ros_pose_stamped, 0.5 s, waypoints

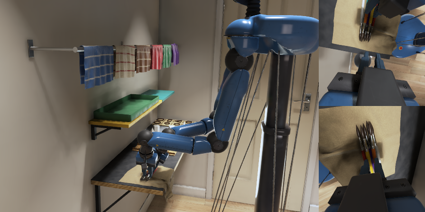R 494 56 792, 41 -2 -91, 91 -5 41, 17. L 472 200 835, 4 -33 -94, -100 0 -4, 21. Base. Camera 106 1441 1468, 24 -95 -22, -97 -25 2
right_pose: {position: {x: 0.4943, y: 0.0559, z: 0.7923}, orientation: {x: 0.710, y: 0.673, z: 0.144, w: 0.150}}
right_gripper: {position: 0.0174}
left_pose: {position: {x: 0.4715, y: 0.2001, z: 0.8349}, orientation: {x: 0.694, y: -0.699, z: 0.135, w: 0.105}}
left_gripper: {position: 0.0210}
base: {forward: 0.0000, left: 0.0000, turn_left: 0.000}

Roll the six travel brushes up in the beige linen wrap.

right_pose: {position: {x: 0.4849, y: 0.0557, z: 0.8140}, orientation: {x: 0.710, y: 0.673, z: 0.144, w: 0.150}}
left_pose: {position: {x: 0.4716, y: 0.2001, z: 0.8349}, orientation: {x: 0.694, y: -0.699, z: 0.135, w: 0.105}}
